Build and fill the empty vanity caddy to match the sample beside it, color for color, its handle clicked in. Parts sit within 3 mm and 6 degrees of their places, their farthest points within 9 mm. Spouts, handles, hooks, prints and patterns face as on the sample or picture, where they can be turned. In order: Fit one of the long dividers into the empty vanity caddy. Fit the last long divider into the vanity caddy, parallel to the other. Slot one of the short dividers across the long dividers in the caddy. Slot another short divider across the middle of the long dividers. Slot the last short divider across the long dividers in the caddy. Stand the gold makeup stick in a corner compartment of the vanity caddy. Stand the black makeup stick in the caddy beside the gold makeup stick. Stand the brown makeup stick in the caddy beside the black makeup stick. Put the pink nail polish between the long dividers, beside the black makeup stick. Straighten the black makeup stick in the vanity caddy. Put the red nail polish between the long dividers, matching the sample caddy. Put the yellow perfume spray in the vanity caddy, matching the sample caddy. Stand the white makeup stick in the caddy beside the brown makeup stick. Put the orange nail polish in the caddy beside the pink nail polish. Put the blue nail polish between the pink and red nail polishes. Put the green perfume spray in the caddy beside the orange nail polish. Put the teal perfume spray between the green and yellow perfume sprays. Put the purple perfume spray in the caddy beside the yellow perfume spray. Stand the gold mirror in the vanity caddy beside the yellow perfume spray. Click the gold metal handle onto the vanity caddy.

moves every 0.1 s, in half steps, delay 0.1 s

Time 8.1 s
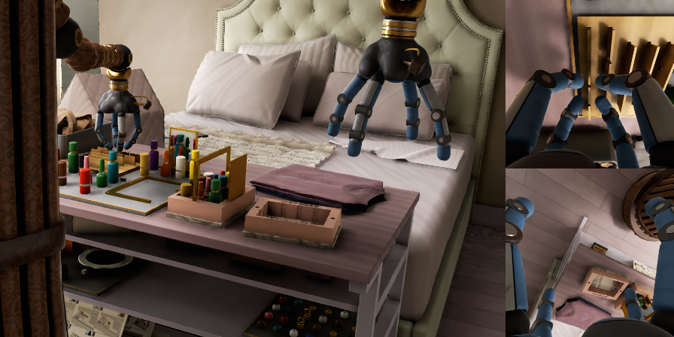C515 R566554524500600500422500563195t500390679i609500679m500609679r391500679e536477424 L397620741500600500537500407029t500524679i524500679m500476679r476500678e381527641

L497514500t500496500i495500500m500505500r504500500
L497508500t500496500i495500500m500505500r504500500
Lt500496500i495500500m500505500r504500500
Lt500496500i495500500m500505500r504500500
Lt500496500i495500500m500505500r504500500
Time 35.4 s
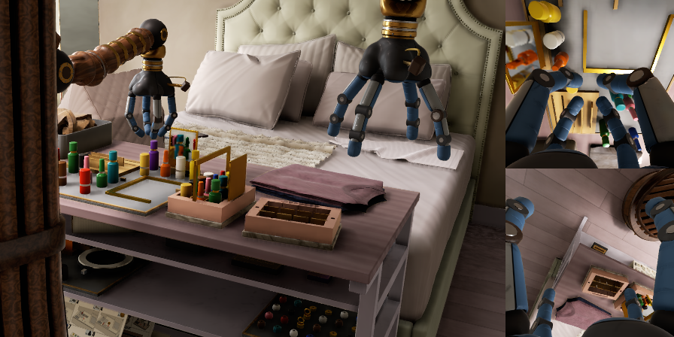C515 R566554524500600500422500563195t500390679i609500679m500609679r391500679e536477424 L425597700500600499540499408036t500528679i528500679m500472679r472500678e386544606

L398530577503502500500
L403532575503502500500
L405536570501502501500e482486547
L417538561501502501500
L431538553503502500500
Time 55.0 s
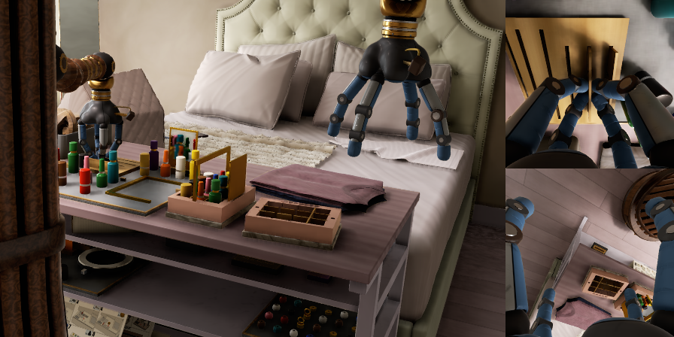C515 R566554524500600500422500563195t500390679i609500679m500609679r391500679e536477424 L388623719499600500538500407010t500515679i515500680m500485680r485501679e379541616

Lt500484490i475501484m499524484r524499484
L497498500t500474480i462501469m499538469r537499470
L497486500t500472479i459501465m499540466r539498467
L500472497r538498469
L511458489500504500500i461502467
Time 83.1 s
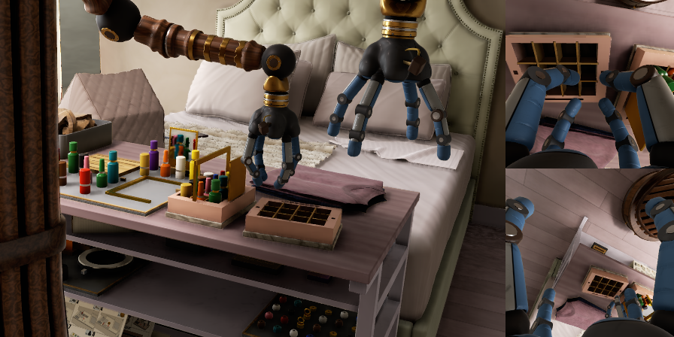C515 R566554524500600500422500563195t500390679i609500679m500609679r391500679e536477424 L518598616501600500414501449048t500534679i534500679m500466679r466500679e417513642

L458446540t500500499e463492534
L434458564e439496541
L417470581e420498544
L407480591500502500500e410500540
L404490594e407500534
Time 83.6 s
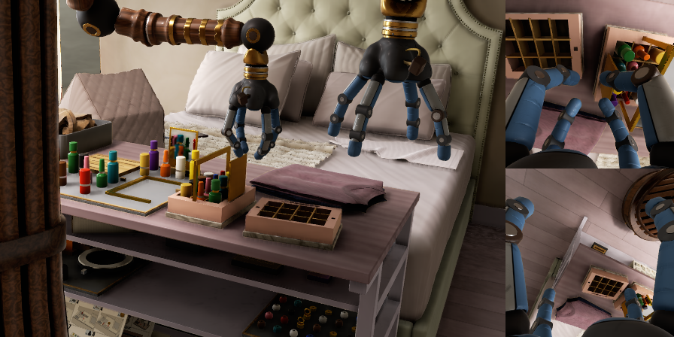C515 R566554524500600500422500563195t500390679i609500679m500609679r391500679e536477424 L500587633501600500413501450048t500534678i534500679m500466679r466500679e396513653

L403496595e408496530
L403502595500500503500e410492526
L403506595e412490520
L403508595e415488517
L404510594500502503500e418486514
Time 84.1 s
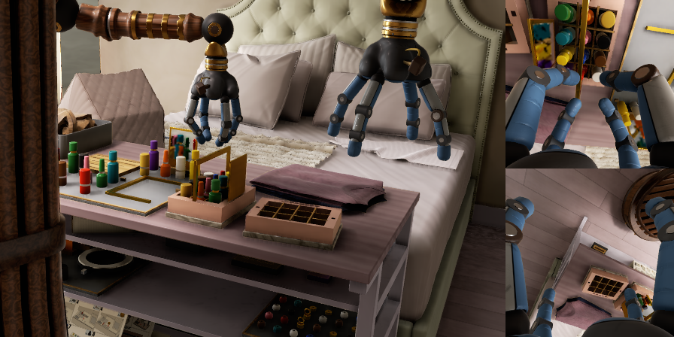C515 R566554524500600500422500563195t500390679i609500679m500609679r391500679e536477424 L474588659501600500413501450048t500534678i534500679m500466679r466500679e369511659

L404514594e424486509
L404518594e426484506
L404520594e432484503
L406522592e438484500
L407526591500500500500e445484499
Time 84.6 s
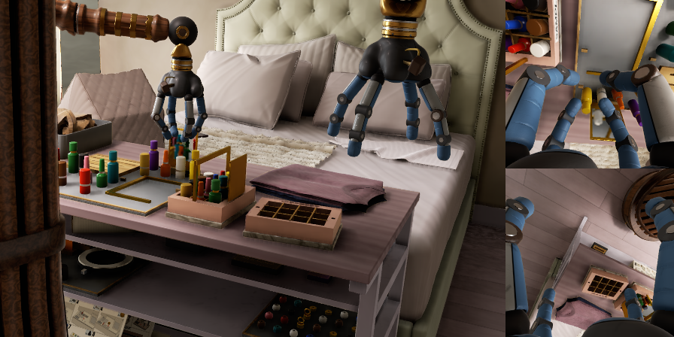C515 R566554524500600500422500563195t500390679i609500679m500609679r391500679e536477424 L449593685500600500413500451048t500534678i534500679m500466679r466500679e348508660

L411530587500502500500e453486499
L417534581e465490499
L427534571e476494499
L439534558e486496497
L455534543e494500497
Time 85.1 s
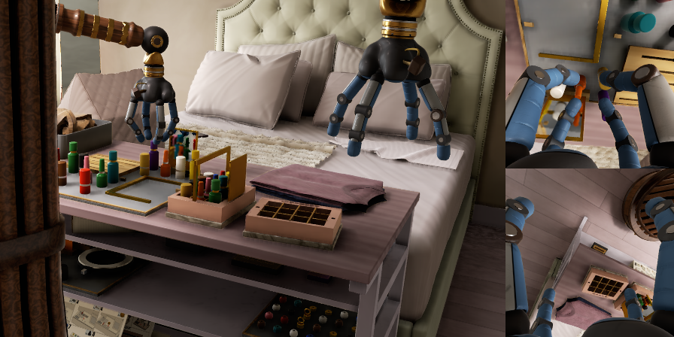C515 R566554524500600500422500563195t500390679i609500679m500609679r391500679e536477424 L428603706500600499412500452048t500534678i534500679m500466679r466500679e338505659

L470532527
L483528514
L492518506
hold
hold
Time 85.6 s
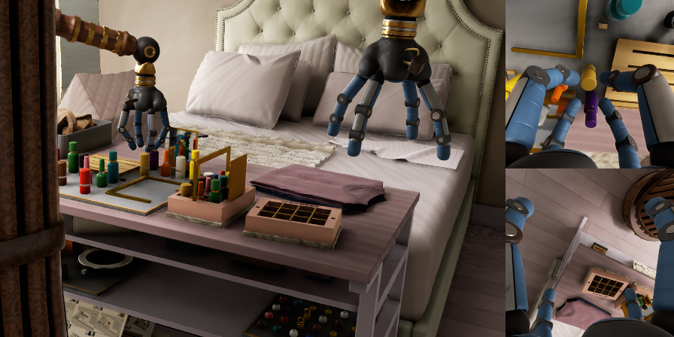C515 R566554524500600500422500563195t500390679i609500679m500609679r391500679e536477424 L424609710500600499412500452048t500534678i534500679m500466679r466500679e339506658

hold
L500514497t500499500i499500500m500503499r503500499
L500528497t500496500i496500500m500506499r506500499
L500532497m500506500
L500526500503500500500t500496500i496500500r505500500
L499520499t500496500i495500500m500505500r504500500
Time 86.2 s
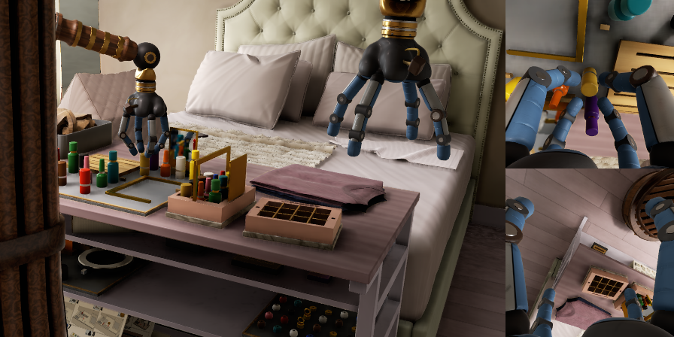C515 R566554524500600500422500563195t500390679i609500679m500609679r391500679e536477424 L424615710500600500412500452040t500530678i531500679m500471679r471500678e341509657

L499512499t500496500m500505499r504500500
Lt500496500i495500500m500506499r505500500
L499500499t500496500i495500500m500505500r505500500
Lt500496500i495500500r505500500
L499498499t500496500i495500500m500504500r505500500
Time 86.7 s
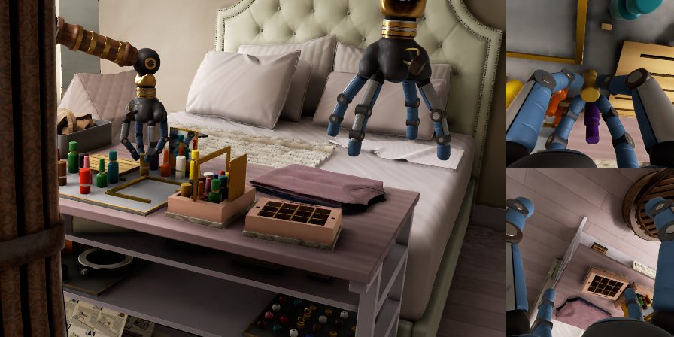C515 R566554524500600500422500563195t500390679i609500679m500609679r391500679e536477424 L424617710500600501412500452028t500525679i525500679m500478679r477500679e342510656

L497486500t500501500i495500500m500499500r500499500
L497470500t500497498i495500497m500506497r505500497e493486510
L497446500t500491495i487500492m500514492r514500492e484476516
L497424500t500489495i485500491m500517491r517500491e479472516
L499414499t500489495i485500492r517500491e479470516
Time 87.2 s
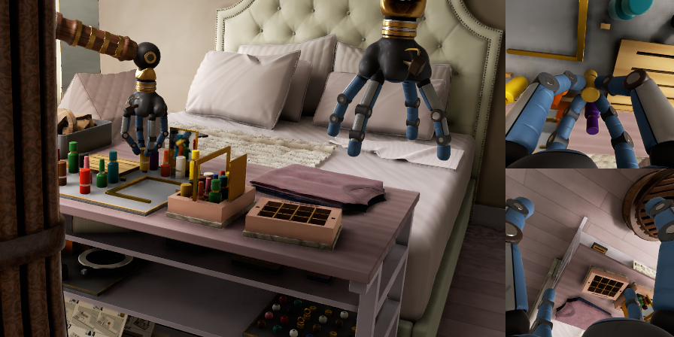C515 R566554524500600500422500563195t500390679i609500679m500609679r391500679e536477424 L424609710500600501412501452024t500523678i522500678m500479678r478500679e338505658

L500414497t500488494i483500491m500518491r519500490e483470517
L507426490t500487493i481500489m500520489r521500488e490474516
L518438482t500486493i480500489r522501488
L544446459
L566452436
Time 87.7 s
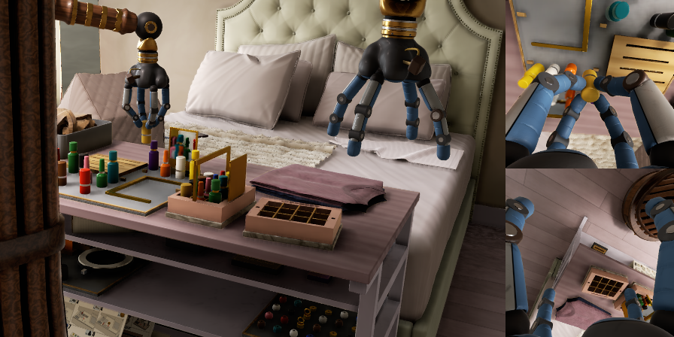C515 R565554524500600500422500563195t500390679i609500679m500609679r391500679e536477424 L427588707500600501412501452023t500522678i521500678m500480678r479500678e335500661

L582460421e550504515
L590466415e561506515
L593474412e571510511
L595480411e579512508
L595484411499498499500e585514505
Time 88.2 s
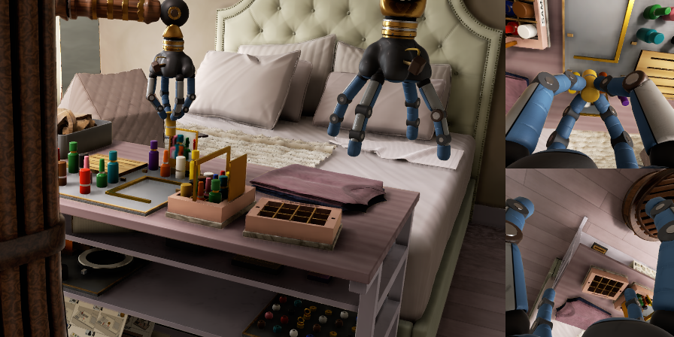C515 R566554524500600500422500563195t500390679i609500679m500609679r391500679e536477424 L451579685500600501412500452023t500522678i521500678m500480678r479500678e351502664

L595486411e589514501
L593488409e593514497
L593492409e598512493
L593494409e600510490
L595496411e603506484
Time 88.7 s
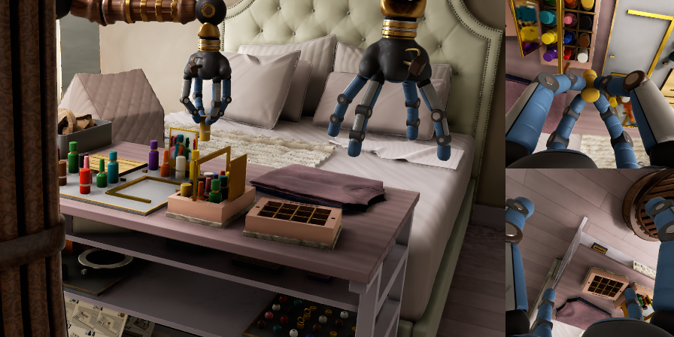C515 R566554524500600500422500563195t500390679i609500679m500609679r391500679e536477424 L478576660500600501413500451023t500522678i521500678m500480678r479500678e377505663

L595498411e606504478
L592500411499498499500e606500473
L592502411e606498467
L593504409e606496462
L593506409e606494456
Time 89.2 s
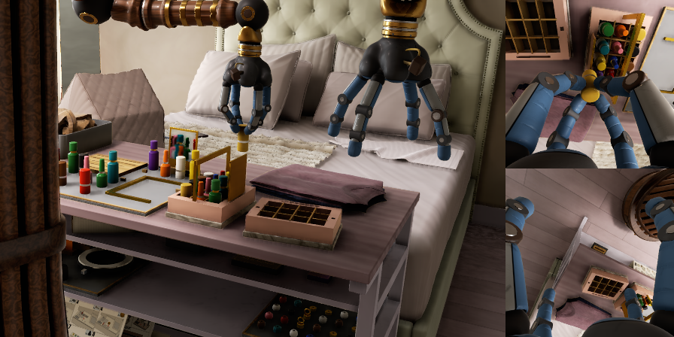C515 R566554524500600500422500563195t500390679i609500679m500609679r391500679e536477424 L505576636499600500413499450023t500522678i521500678m500480678r479500678e406505656

L593508412i480499489m499520489r521502488e606490450
L593512412e606486442
L592516413e603482433
L590522418501498496500e597482428
L583528422e590482423
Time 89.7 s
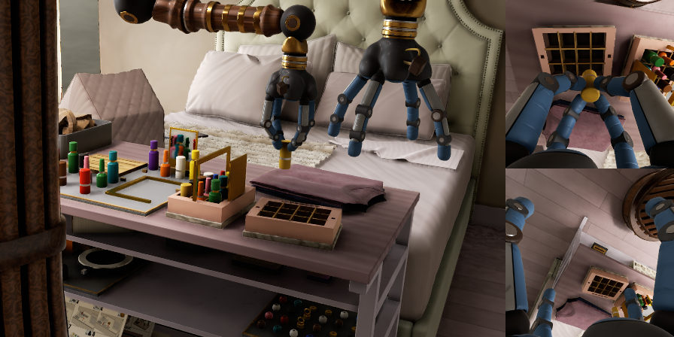C515 R566554524500600500422500563195t500390679i609500679m500609679r391500679e536477424 L532580611499600500413499450023t500522678i521500678m499480678r479500678e435501639

L568534435
L554538452
L532550473
L514556489
L503558500
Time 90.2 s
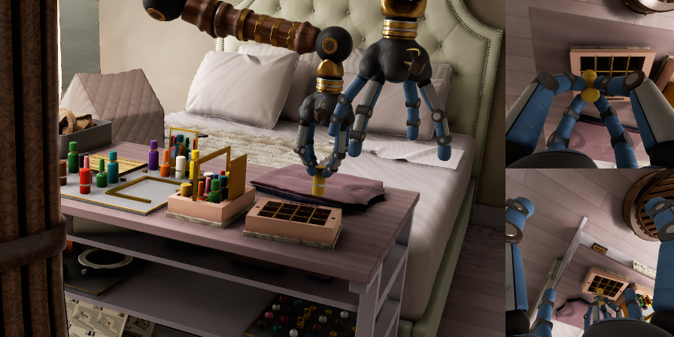C515 R566554523500600500422500563195t500390679i609500679m500609679r391500679e536477424 L547592597499600500414499449023t500522678i521500678m499480678r479500678e449500622

L499554504
L496542504
L496524501
L496508501
hold
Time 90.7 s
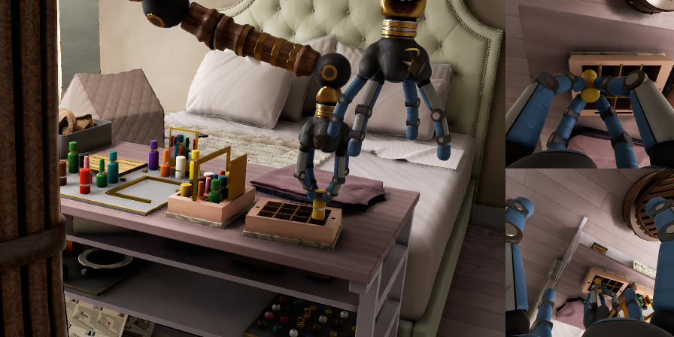C515 R566554524500600500422500563195t500390679i609500679m500609679r391500679e536477424 L548604597500600500414500449023t500522678i521500678m499480678r479500678e449503617

L497498500
hold
Lt500486492m499520489r522502487
L497498500
L496508501
L494520500
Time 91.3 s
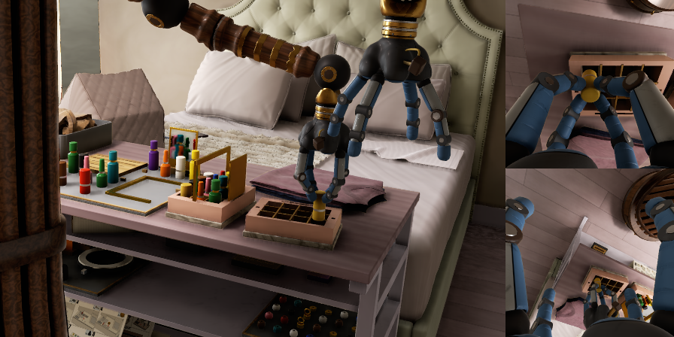C515 R566554524500600500422500563195t500390679i609500679m500609679r391500679e536477424 L548604597500600501414501449023t500522678i521500678m499480678r479500678e449503617

L494530500
L494534500e518498473
L496530499
L497522500
L496516499
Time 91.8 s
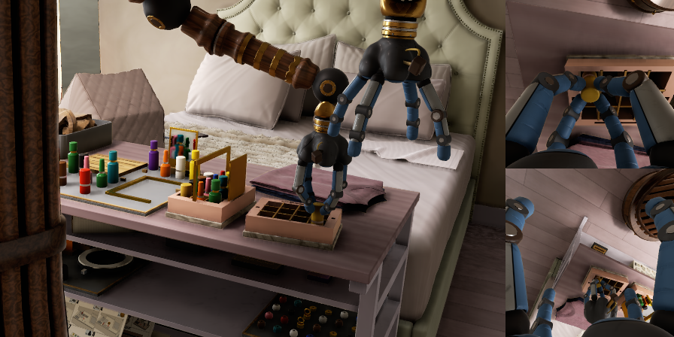C515 R566554524500600500422500563195t500390679i609500679m500609679r391500679e536477424 L547613597500600500414500449023t500522678i521500678m499480678r479500678e451504612

L494510500
L497506500
L497502500
hold
hold
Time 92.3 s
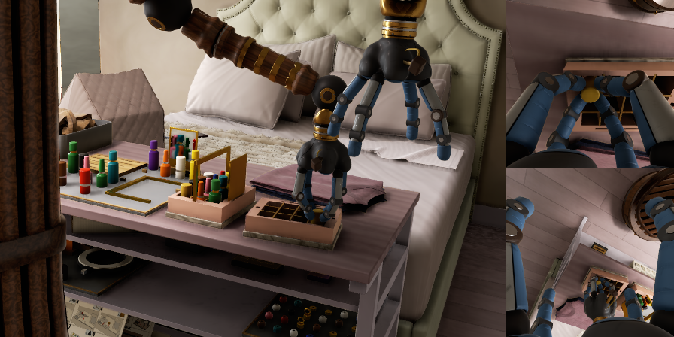C515 R566554524500600500422500563195t500390679i609500679m500609679r391500679e536477424 L547616597500600500414500449023t500522678i521500678m499480678r479500678e452504610

hold
hold
L494498500
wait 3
Lt500493496i490500495m500510495r512501494
Lt500501500i499500500m500501500r501500500
Li501500500m500499500r499500500
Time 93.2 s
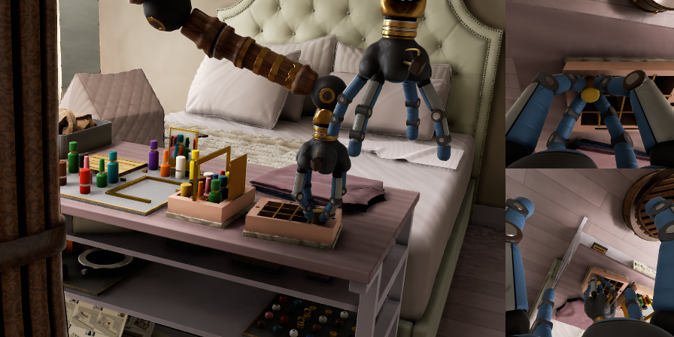C515 R566554524500600500422500563195t500390679i609500679m500609679r391500679e536477424 L547616597500600501414501449025t500524678i522500679m499479679r478500679e451504611

Lt500501500i501500500m500498500r498500500
L496498499t500502499i502500499m500498499r498500499
L496494499t500502500i503500500m500498500r498500500
L494482500t500509500i510500500m500489500r490500500
L494468500
L496448501
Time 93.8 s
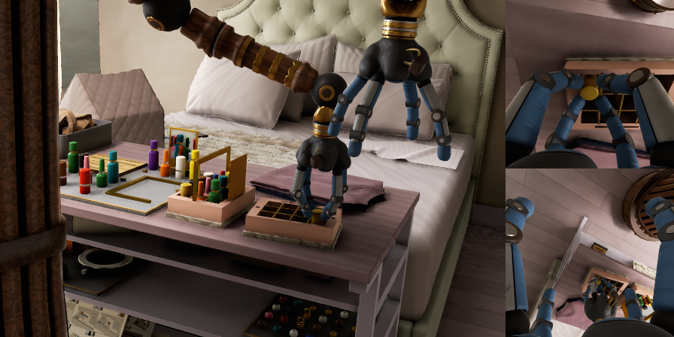C515 R566554524500600500422500563195t500390679i609500679m500609679r391500679e536477424 L547612597500600501414501449042t500531678i530500678m499470678r470500679e450504613

L496434501
L492432503e497482534
L482438507
L459446524499502501500
L432454540499504501500t500500501
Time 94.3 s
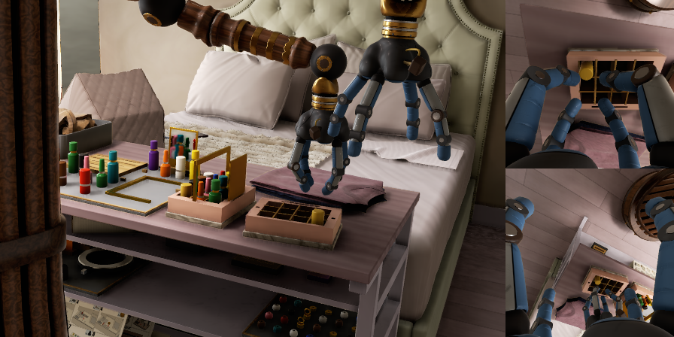C515 R566554524500600500422500563195t500390679i609500679m500609679r391500679e536477424 L543596599501600501413501450048t500533678i533500678m499466678r467500679e443503626

L410466554499506501500
L396474560500506503500
L388480564500506503500
L387484565500506503500
L386490567500508503500e394520550
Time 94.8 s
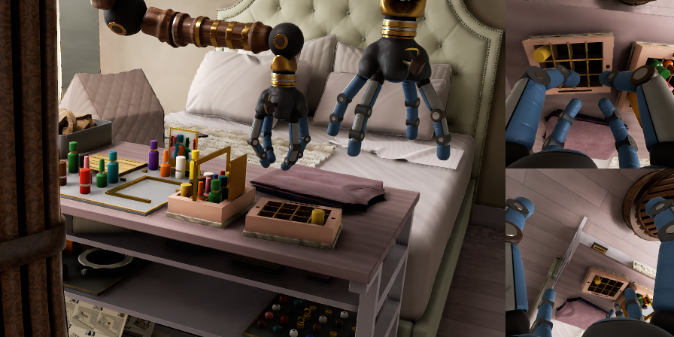C515 R566554524500600500422500563195t500390679i609500679m500609679r391500679e536477424 L516588616501600501411501455048t500533679i533500678m499466678r467500679e415512644

L386494567500508503500e394512547
L384496568500506503500e393508540
L384498568500506503500e391504533
L384500568499506504500e391500527
L384500568499506504500e393494523
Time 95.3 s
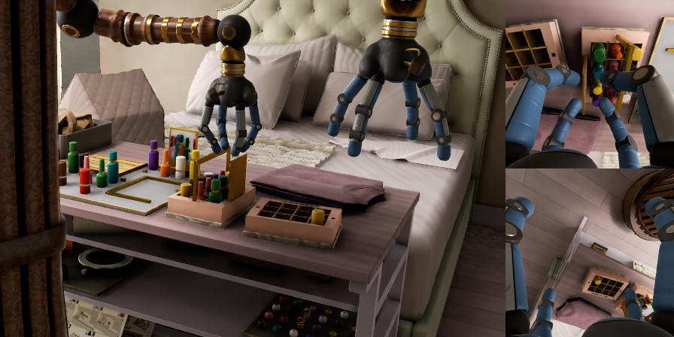C515 R566554524500600500422500563195t500390679i609500679m500609679r391500679e536477424 L486587634501600500408501461048t500533679i533500678m499466678r467500679e382515655

L384502568500508503500e390488520
L384504568500508503500e391484516
L384506568500506503500e393478512
L384508568500506503500e395472509
L386510570500506503500e397468505
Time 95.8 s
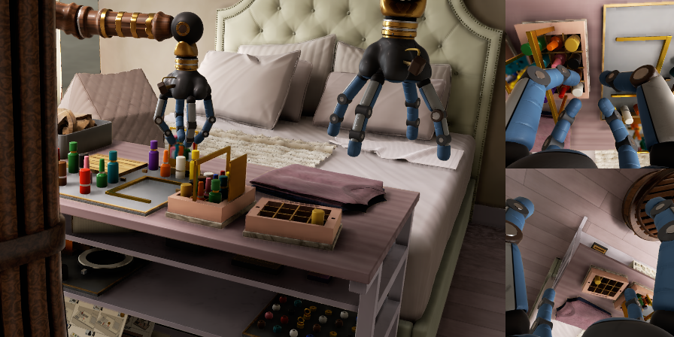C515 R566554524500600500422500563195t500390679i609500679m500609679r391500679e536477424 L455588652501600501406501467048t500533679i533500678m499466678r467500679e350510658

L384510568499506501500e400468499
L386510567499506501500e404466495
L387512568499506501500e409462492
L388514567500506503500e415470480
L387516565501508501500e421480469
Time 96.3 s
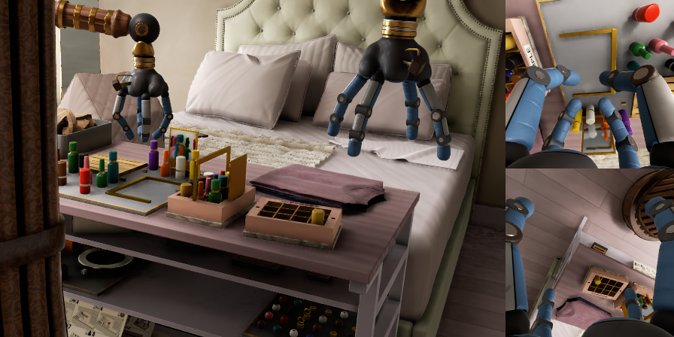C515 R566554524500600500422500563195t500390679i609500679m500609679r391500679e536477424 L424592671500600500404500473048t500533679i533500678m499466678r467500679e323501655

L387518565500506500500
L388522564500506500500
L393524563501506501500
L398528560500506500500
L410530554500506500500
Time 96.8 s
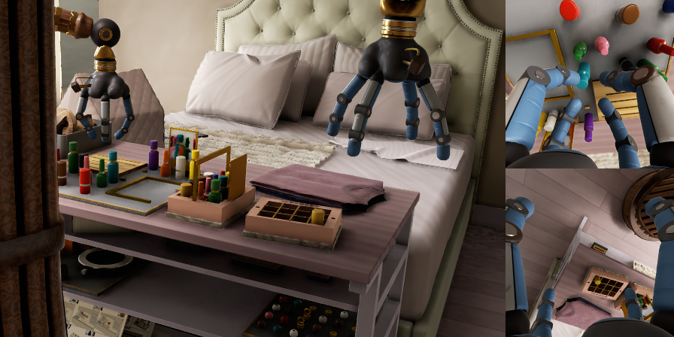C515 R565554524500600500422500563195t500390679i609500679m500609679r391500679e536477424 L395598688501600500402501479048t500533679i533500678m499466678r467500679e304494647

L425532544
L442532533501502501500
L458532523501502501500
L476528513
L487520504
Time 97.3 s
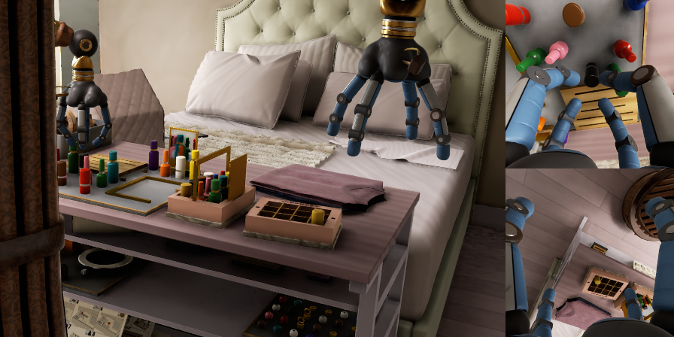C515 R565554524500600500422500563195t500390679i609500679m500609679r391500679e536477424 L380608697500600500402500482048t500533679i533500678m499466678r467500679e301494644

L497510500
L499502499
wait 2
L499500499
hold
L501502499
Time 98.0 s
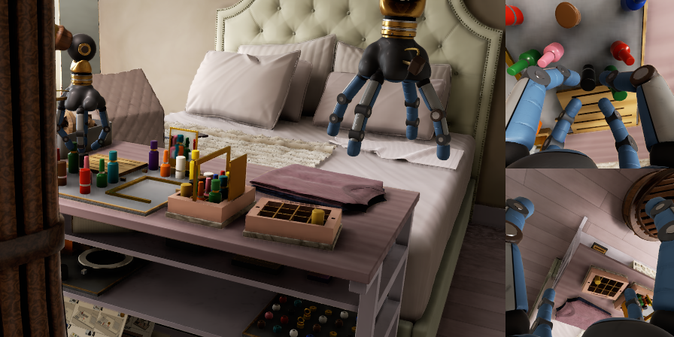C515 R565554524500600500422500563195t500390679i609500679m500609679r391500679e536477424 L380609697500600500402500482048t500533679i533500678m499466678r467500679e301494644

hold
L501500499
hold
hold
L500512497t500498500r501500500
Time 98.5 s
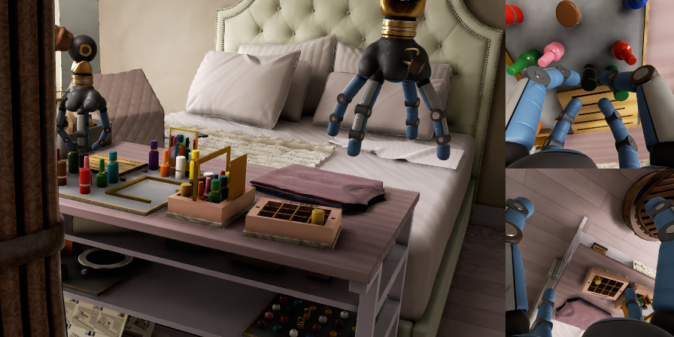C515 R566554524500600500422500563195t500390679i609500679m500609679r391500679e536477424 L380609697500600500402500482048t500533679i533500678m499466678r467500679e302495644

L500524497t500494500i496500501m501504501r505500500e513508507
L500530497
L497526500t500494500i495500500m500505500r505500500
L499520499t500494500i494500500m500506500r505500500
L499512499t500494500i494500500m500506500r505500500
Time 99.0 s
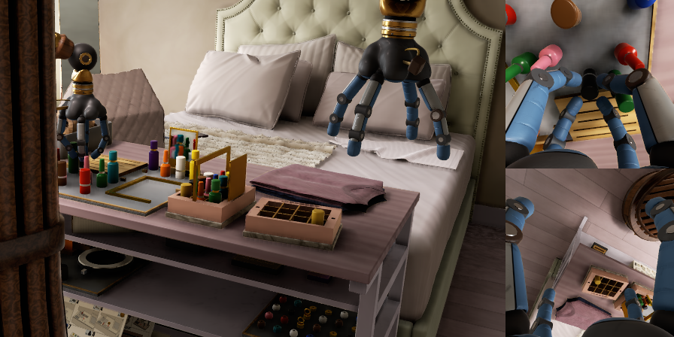C515 R566554524500600500422500563195t500390679i609500679m500609679r391500679e536477424 L381616697500600500402500482035t500526679i529500679m500471679r472500679e304497644

Lt500494500i494500500m500506500r505500500
Lt500494500i494500500m500506500r506500500
Lt500494500i494500500m500506500r506500500
L499500499t500500499i494500499m500501499r506500499
L499498499t500494496i493500496m500508495r506500496
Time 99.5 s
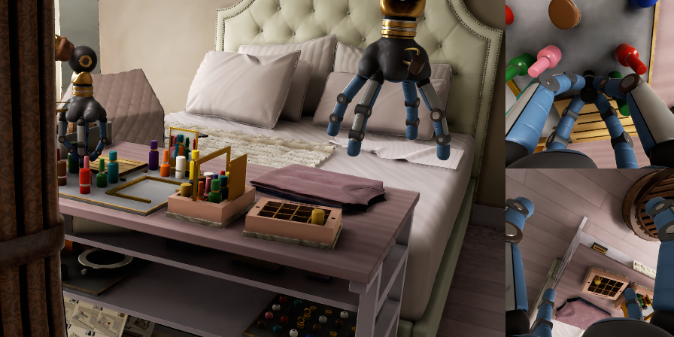C515 R566554524500600500422500563195t500390679i609500679m500609679r391500679e536477424 L381617697500600500402500482025t500520680i522500680m500476681r478500680e304498644

L499488499t500489493i485500491m500517490r514500491
L499472499t500483491i478500487m500524487r521500487
L499448499i478500487m500524487r522500487
L499430499r521500488
L504428496
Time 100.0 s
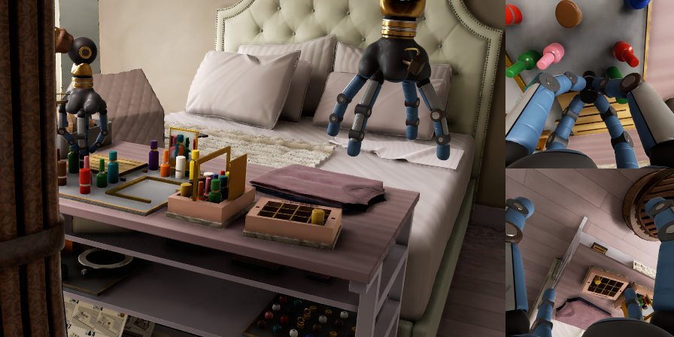C515 R565554524500600500422500563195t500390679i609500679m500609679r391500679e536477424 L381607697500600501402500482023t500519679i521500679m500477679r479500678e301493644

L516434487
L542442472497498500500
L568446457499496501500r521496489e521492524
L590452443500494500500e535504530
L603456436500494500500t500488493i482495489m500527485r519493489
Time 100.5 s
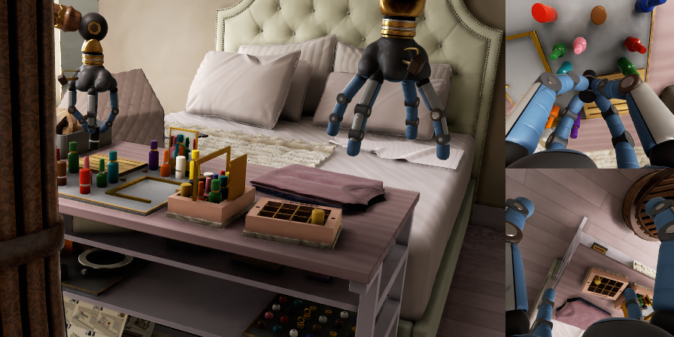C515 R565554524500600500422500563195t500390679i609500679m500609679r391500679e536477424 L395591688500600501402500479022t500514677i517504677m500472681r482505677e303490649

L607462432499494499500t500491495i484493491r517491491
L607468429499494499500i485491491m499530483r516490490
L607472429500492500500
L609474430500492500500t500493496i485490492m498531483
L609478430500494500500m498532482r516490491e596532528
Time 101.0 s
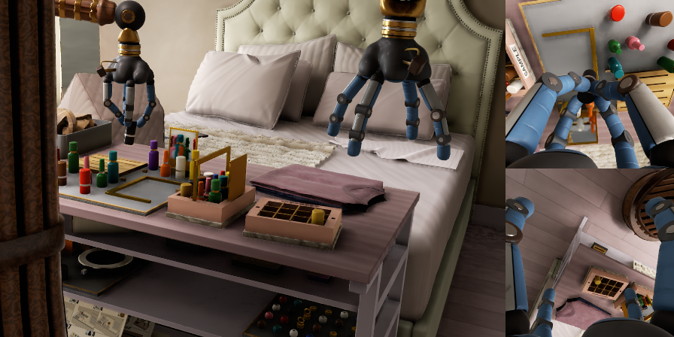C515 R566554524500600500422500563195t500390679i609500679m500609679r391500679e536477424 L425582669500600500404500472022t500513676i516504676m501471682r482504677e322499656

L610480429499494499500t500494497i485490492e602530525
L610482429499494499500t500495497m499533481r516489490e608532517
L607484429500494500500i486489491e612532510
L607484429501494499500t500496497r516488490e616530505
L607486429500492497500t500496498i486488492e619526500
